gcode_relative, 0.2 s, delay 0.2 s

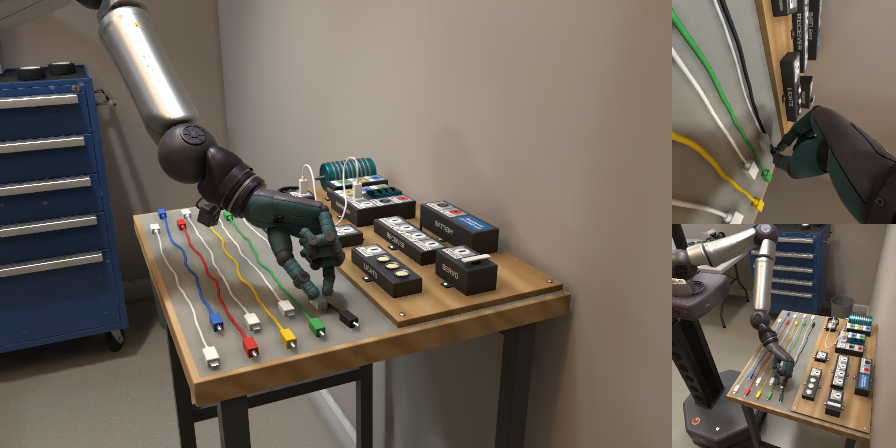R 516 -184 852, 3 -73 -68, 100 5 0, 0, tips 15 38 125, 16 56 126, 6 44 74, -10 40 66, -21 39 60. Base. Camera 265 -842 1190, 36 87 -34, 92 -39 -2

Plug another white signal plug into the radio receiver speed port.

G91 G1 X-0.1 Y0.2 Z-3.3 A-0.1 B0.2 C0.1 S0.5
M100 (thumb) 0.9 5.7 -2.3
M100 (index) 0.9 -4.4 -2.2
M100 (middle) 0.0 0.1 -1.2
M100 (ring) 0.0 0.0 -1.4
M100 (little) -0.1 0.0 -1.3
